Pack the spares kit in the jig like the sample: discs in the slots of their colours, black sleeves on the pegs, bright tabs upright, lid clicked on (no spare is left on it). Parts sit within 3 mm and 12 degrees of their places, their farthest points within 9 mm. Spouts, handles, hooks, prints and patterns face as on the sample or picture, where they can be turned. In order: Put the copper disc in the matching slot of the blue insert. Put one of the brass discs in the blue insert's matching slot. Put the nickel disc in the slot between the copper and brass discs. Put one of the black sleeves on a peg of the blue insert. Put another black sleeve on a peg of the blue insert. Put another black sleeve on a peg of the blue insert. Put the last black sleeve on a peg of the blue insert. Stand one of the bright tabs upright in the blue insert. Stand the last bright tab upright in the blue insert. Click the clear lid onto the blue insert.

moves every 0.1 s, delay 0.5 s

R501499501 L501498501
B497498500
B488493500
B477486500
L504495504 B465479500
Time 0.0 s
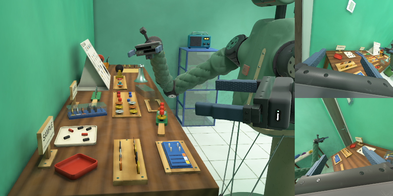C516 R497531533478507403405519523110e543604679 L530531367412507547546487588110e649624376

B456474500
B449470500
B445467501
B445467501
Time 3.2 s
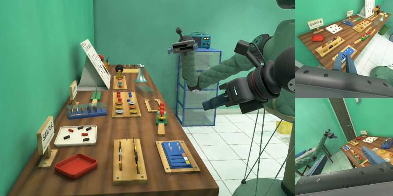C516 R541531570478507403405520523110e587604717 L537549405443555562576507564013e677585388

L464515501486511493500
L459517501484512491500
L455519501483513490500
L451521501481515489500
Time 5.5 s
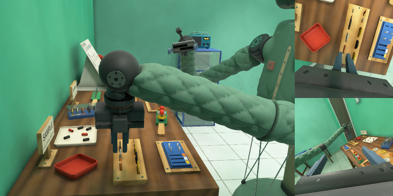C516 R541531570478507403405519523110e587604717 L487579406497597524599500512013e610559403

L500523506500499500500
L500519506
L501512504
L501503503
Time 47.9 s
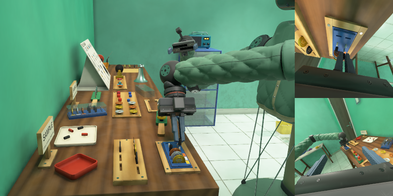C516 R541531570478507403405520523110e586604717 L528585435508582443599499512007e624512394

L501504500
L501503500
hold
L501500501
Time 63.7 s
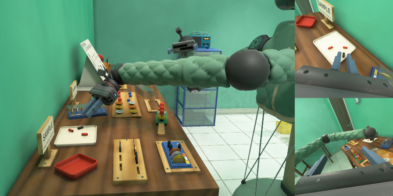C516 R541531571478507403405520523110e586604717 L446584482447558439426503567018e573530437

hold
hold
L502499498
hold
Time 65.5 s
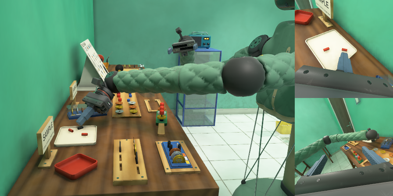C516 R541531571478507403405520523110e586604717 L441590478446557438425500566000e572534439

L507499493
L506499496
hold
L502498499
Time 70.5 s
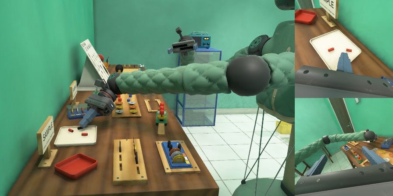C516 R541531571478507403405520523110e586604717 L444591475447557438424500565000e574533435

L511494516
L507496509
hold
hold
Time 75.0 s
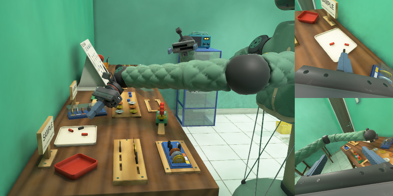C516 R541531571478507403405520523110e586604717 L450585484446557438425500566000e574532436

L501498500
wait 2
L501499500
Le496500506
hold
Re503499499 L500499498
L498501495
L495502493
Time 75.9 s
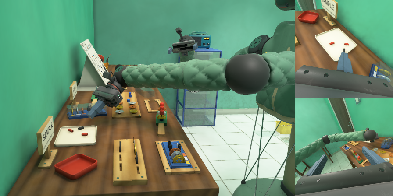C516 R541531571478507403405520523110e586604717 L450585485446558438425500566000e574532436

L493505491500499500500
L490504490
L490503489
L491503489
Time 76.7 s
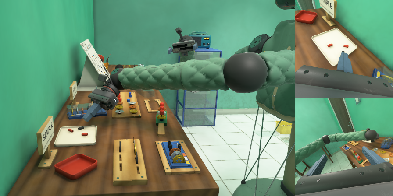C516 R541531571478507403405520523110e587604717 L446588481447558438424500565000e573531438

L501503499
L502501499
L504500498
L506500496
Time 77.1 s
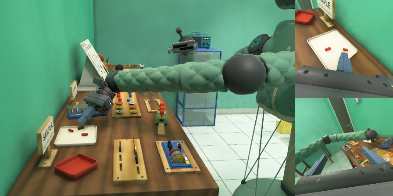C516 R541531571478507403405520523110e587604717 L442589477447558438424500565000e573533438

L507500493
L507500493
L507500494
L505500497
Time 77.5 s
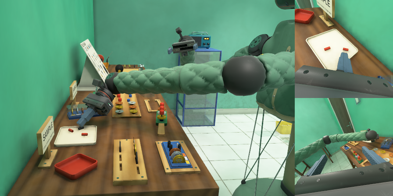C516 R541531571478507403405520523110e587604717 L442591477447557438424500565000e572534438

hold
L502498499
L502496499
L502493501
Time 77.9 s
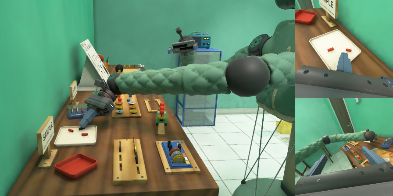C516 R541531571478507403405520523110e587604717 L444591475447557438424500565000e574534436

L503489503
L507488509
L511490516
L513492521e495497508
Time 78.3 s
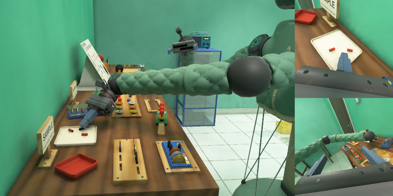C516 R541531571478507403405520523110e587604717 L445591475447557438424500565000e575534435

L512493519
L509494513
hold
hold
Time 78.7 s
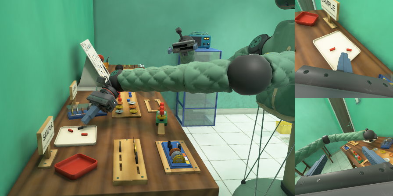C516 R541531571478507403405520523110e587604717 L447587477447557438424500565000e575532435

hold
hold
L497493500500500500518
L493489499
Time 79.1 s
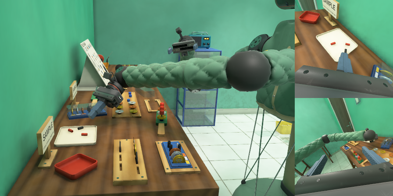C516 R541531571478507403405520523110e587604717 L451585484447557438424500565000e574530436

L488495495500499500500
L486505492
L490509493
L496507495
hold
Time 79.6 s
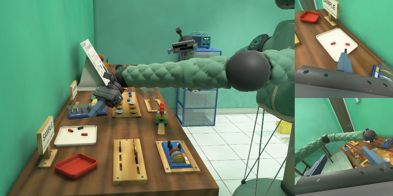C516 R541531571478507403405520523110e587604717 L450585484447557438424500565000e574530436

hold
L501498500
hold
hold
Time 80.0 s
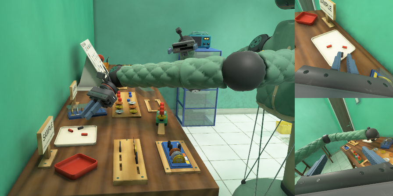C516 R541531571478507403405520523110e587604717 L445586482448558437423500564018e572531439

hold
L499500496500500501482
L497502493
L495504490
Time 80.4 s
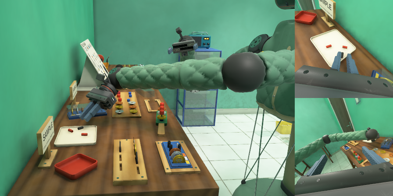C516 R541531571478507403405520523110e587604717 L445587481447557437423500564018e572531439

L494505490
L495505492
L498504496
L500503499
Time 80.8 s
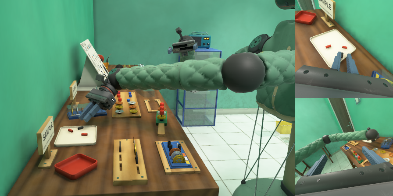C516 R541531571478507403405520523110e587604717 L444587481447557437423500564018e572532439

L502502500
L503501498
L505500496
L507499495
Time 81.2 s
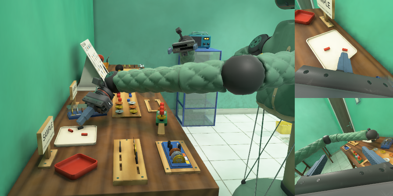C516 R541531571478507403405520523110e587604717 L441590477447557437423500564000e572533439

L508499494
L507499493
L506499495
hold
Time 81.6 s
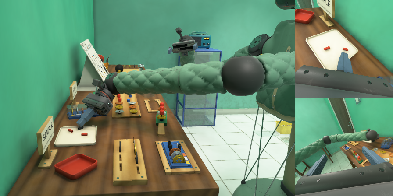C516 R541531571478507403405520523110e587604717 L442591477447557437423500564000e572534439

L502498499
L501496499
L501494499
L502491502
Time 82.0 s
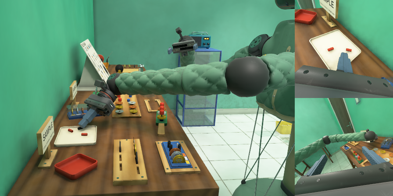C516 R541531571478507403405520523110e587604717 L444591475447557437424500564000e574534436

L505489505
L509489513e495497506
L513491519e494498508
L513492521e494500508
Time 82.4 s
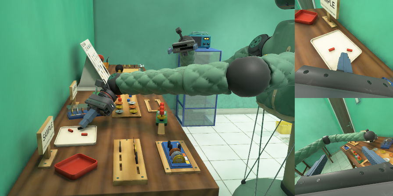C516 R541531571478507403405520523110e587604717 L445590475447557437424500564000e574534435

Re500501498 L511493517e494501508
L506496509
hold
L501499499
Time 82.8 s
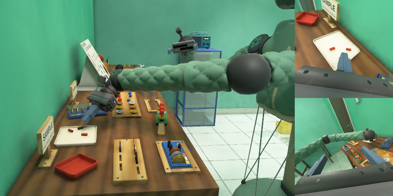C516 R541531571478507403405520523110e587604717 L447587478447557437424500564000e574532435

hold
L501498499500501500514
L501498499500504500500
L500499498500509500500
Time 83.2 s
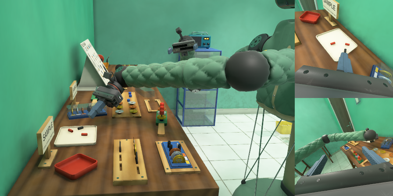C516 R541531571478507403405520523110e587603717 L450585484447557437424500564000e574530436

L499500497500518500500
L499500496500525500500
L499500496500529500500
L498499496500532500500e527500470
L497500496501533500500e528499471
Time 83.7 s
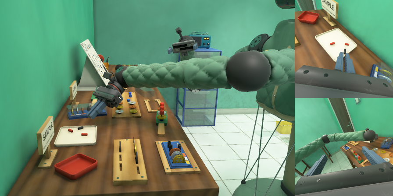C516 R541531571478507403405520523110e587603717 L450585484445557439426500567014e574530436

L497500496501533500500e524499476
L497500497500533500500e521499480
L498499497500533500500
L499500497501529500500e510488492
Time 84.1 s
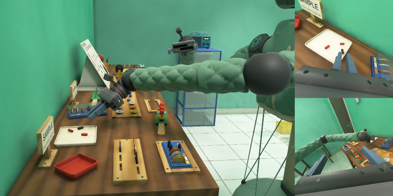C516 R541531571478507403405520523110e587603717 L449586483427557462454500589014e583530425

L499500497501525500500
L498499498500522500500
L499498498500518500500e496485505
L500498499500515500500e495500504
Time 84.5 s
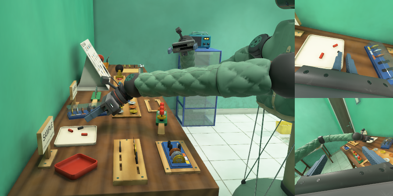C516 R541531571478507403405520523110e587603717 L447586482418557498498501600014e594528413

L499499498500514500500e496520501
L499500499500514500500
L500500499500515500500e498547498
L500499499500518500500
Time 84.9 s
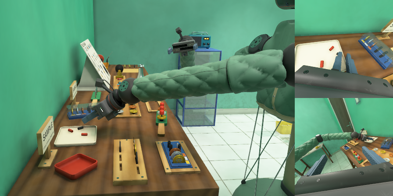C516 R541531571478507403405520523110e587604717 L447587481422558526532500595014e598521410

L500500498500521500500
L499499499500523501500
L499500498500527501500
L498499498501531500500
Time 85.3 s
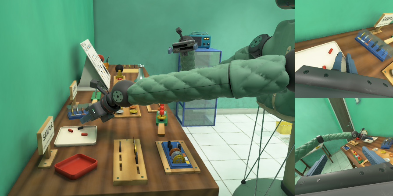C516 R541531571478507403405520523110e587603717 L446587480429558541550500587014e599524409

L498499498501532500500
L497500499500532501500
L498500498499531501500
L499499499499528500500
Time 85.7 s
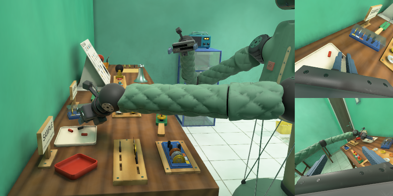C516 R541531571478507403405520523110e587604717 L445588479444558560573500568014e598542410

L500498499499522500500
L501498500499515500500
L502499499499512500500
L503499500499511500500
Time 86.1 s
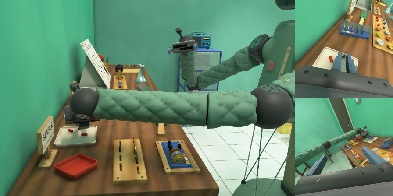C516 R541531570478507403405520523110e587604717 L443588477476557579596500529014e586551423

L504498501499508500500
L505497502500505500500
L503501499500500500500
L503499501
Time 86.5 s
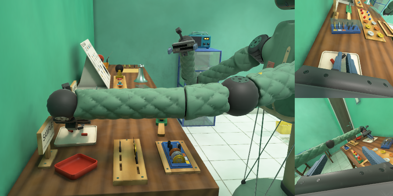C516 R541531571478507403405520523110e587604717 L443589477499557582600500501014e571549442

hold
hold
hold
L503496500500496500500
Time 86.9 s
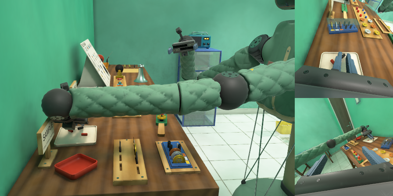C516 R541531571478507403405520523110e587604717 L443589477504557582600500495014e566548451

L502494500500491500500
L502492498500484500500
L502491499500478501500
L502491499500473501500
L502491500501471500500
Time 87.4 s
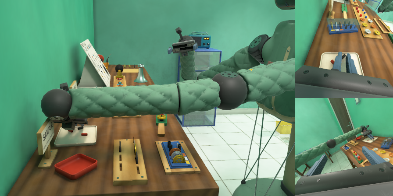C516 R541531571478507403405520523110e587604717 L442589477505557582600500494014e566548451

L502492501501470500500
L502494501500469500500
L502495501500470501500e522484476
L501495501500469501500e516475482
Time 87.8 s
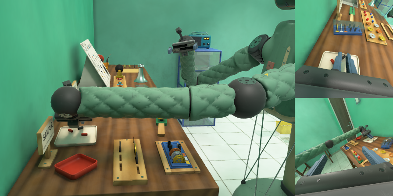C516 R541531571478507403405520523110e587604717 L443586477488558581599500514014e577550434

L502496501500472500500e510471489
Re499501498 L502497502500477500500e502468497
L501498501500480500500
L501498500500481500500
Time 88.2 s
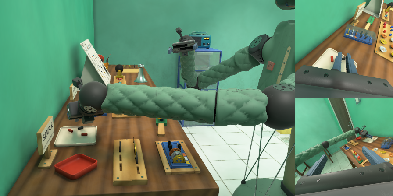C516 R541531571478507403405519523110e587604717 L443584477456558569585500553014e592549416

L502497501500483500500
L503498501500484500500e492489507
L502500501500484499500
L502502500500481499500
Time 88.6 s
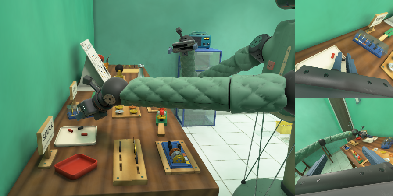C516 R541531571478507403405519523110e587604717 L443583477433557547558501581014e599535409

L501500501500477500500
L501499502500474501500
L501500502500471501500e480516517
L501500501500469500500e475505523
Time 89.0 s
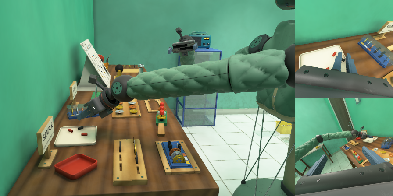C516 R541531571478507403405520523110e587604717 L443583478423557530537501593014e598522410

L501501501500469500500
L502501502500469500500e468503532
L503504501500469500500
L502502501500470500500
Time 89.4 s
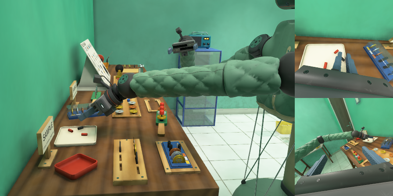C516 R541531571478507403405520523110e587603717 L444584478418558506507501600014e596527411

L502503501500470500500e467507540
L502502501499474500500
L502501501499481499500
L502501500500488499500
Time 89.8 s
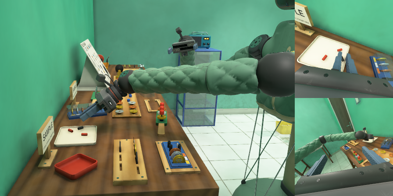C516 R541531571478507403405520523110e587604717 L444585478423558471465500594014e587529420

hold
L501499499500498500500
hold
L501499500
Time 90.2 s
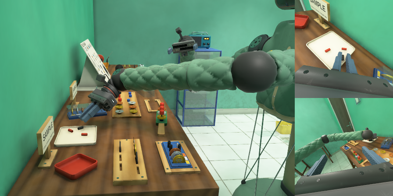C516 R541531571478507403405520523110e587604717 L444586479441557443431500572014e576530434

hold
hold
L502499498
hold
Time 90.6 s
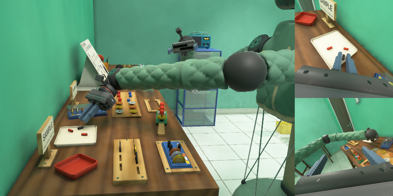C516 R541531571478507403405520523110e587604717 L444587479448557437423501564014e573531438

hold
hold
L499500498
L498502496
L496506494
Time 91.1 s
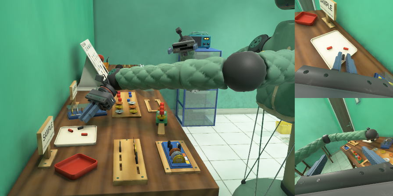C516 R541531571478507403405520523110e587604717 L444587479448557437423501564014e573531438

L494508493501501501500
L493508492
L495507492
L497505496500500500500
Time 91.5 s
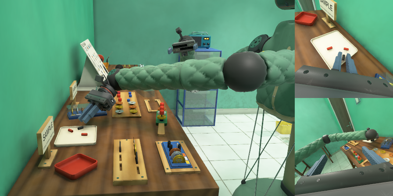C516 R541531571478507403405520523110e587604717 L444587478448557437423501564014e573531438

L500503498
hold
hold
hold
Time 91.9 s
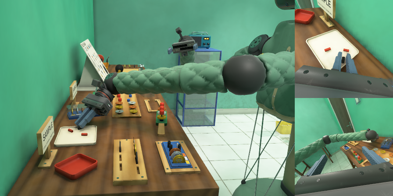C516 R541531571478507403405520523110e587604717 L441591475447557437424500564014e572533438

L501499500500500500492
hold
hold
L501498499
hold
